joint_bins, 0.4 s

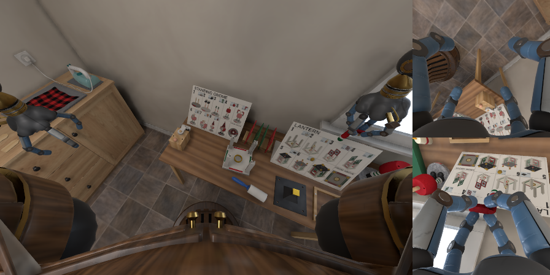R joints 96 105 -93 116 92 -91 -2, 447 -648 396, -11 -23 -97, 92 34 -18, 24, tips 0 -23 177, 22 -1 177, -1 20 177, -20 0 178. L joints 102 87 -86 114 88 -95 -106, 440 648 343, 0 0 -100, 45 89 0, 130, tips 0 75 179, 74 0 179, 0 -74 179, -75 0 179. Torso joints 401. Base. Head 0 57. Camera 103 0 868, 54 0 -84, 0 -100 0

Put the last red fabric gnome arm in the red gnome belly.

144 123 123 87 121 135 74 12 128 128 128 128 129 128 128 128 128 128 128 128 128 128 128 128 128 128 128 170 128 128 128 128 128 128 128 128 128 128 128 128 128 128 128 128 128 128
